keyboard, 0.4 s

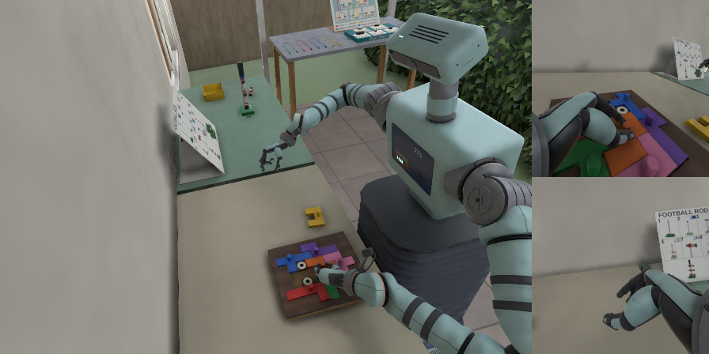R -56 717 902, -16 64 -75, -98 0 21, 20, tips 13 17 105, 13 62 105, 5 36 63. L 89 804 540, -8 60 79, 100 1 10, 5, tips 13 -27 105, 13 -52 106, 6 -38 53. Base. Camera 848, -6 64 77, 100 10 0

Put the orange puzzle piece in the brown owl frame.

R> x1 L> r36 w28 e6 z12 thumb 0 9 0 index 0 -9 0 middle 0 2 4
